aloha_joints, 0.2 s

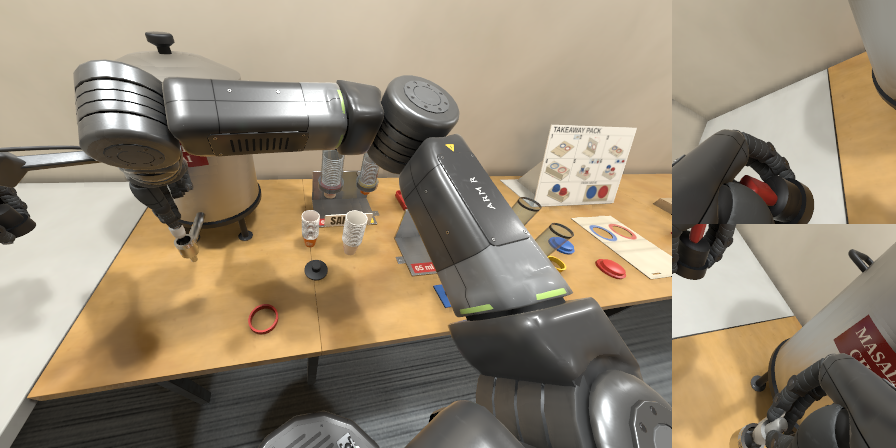R joints 119 16 -92 97 73 -80 74, 535 31 210, 0 0 -100, 99 16 0, 5, tips 15 35 124, 24 55 125, 6 55 125, -10 43 56, -22 41 51. L joints 126 46 -105 93 79 -69 54, 614 238 213, 0 0 -100, -100 -7 0, 36, tips 14 -20 125, 23 -71 125, 6 -71 125, -10 -43 56, -22 -41 51. Torso joints 175. Head -32 36. Camera 157 -44 499, 58 -43 -70, -51 -85 9
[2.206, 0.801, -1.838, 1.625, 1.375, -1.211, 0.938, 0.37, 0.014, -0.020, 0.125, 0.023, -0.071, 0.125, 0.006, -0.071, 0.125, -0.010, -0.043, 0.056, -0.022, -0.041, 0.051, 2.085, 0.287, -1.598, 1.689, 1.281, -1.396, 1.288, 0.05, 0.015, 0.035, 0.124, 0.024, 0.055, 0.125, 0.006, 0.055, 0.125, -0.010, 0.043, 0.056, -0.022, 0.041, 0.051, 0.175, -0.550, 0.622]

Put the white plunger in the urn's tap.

[2.206, 0.801, -1.838, 1.625, 1.375, -1.211, 0.938, 0.21, 0.016, -0.038, 0.121, 0.023, -0.062, 0.123, 0.006, -0.063, 0.123, -0.010, -0.043, 0.056, -0.021, -0.041, 0.052, 2.085, 0.292, -1.597, 1.694, 1.281, -1.396, 1.288, 0.00, 0.016, 0.043, 0.122, 0.023, 0.051, 0.123, 0.006, 0.051, 0.124, -0.010, 0.043, 0.056, -0.021, 0.041, 0.051, 0.175, -0.551, 0.622]
